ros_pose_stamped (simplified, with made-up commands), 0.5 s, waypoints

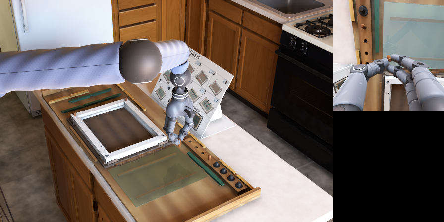R 792 -382 109, -1 -2 -100, -100 6 1, 0, tips 0 -9 175, 15 15 178, -15 3 175. Base. Camera -61 -1521 1150, 48 69 -54, 82 -57 1
pose: {position: {x: 0.7918, y: -0.3822, z: 0.1089}, orientation: {x: 0.686, y: -0.727, z: 0.001, w: 0.011}}
gripper: {position: 0.0000}
thumb: {thumb_x: 0.0000, thumb_y: -0.0092, thumb_z: 0.1753}
index: {index_x: 0.0152, index_y: 0.0148, index_z: 0.1783}
middle: {middle_x: -0.0152, middle_y: 0.0027, middle_z: 0.1748}
base: {forward: 0.0000, left: 0.0000, turn_left: 0.000}

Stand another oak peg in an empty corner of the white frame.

pose: {position: {x: 0.6179, y: -0.2870, z: 0.1075}, orientation: {x: 0.686, y: -0.727, z: -0.016, w: 0.042}}
thumb: {thumb_x: 0.0000, thumb_y: 0.0037, thumb_z: 0.1692}
index: {index_x: 0.0152, index_y: -0.0013, index_z: 0.1721}
middle: {middle_x: -0.0152, middle_y: -0.0026, middle_z: 0.1718}
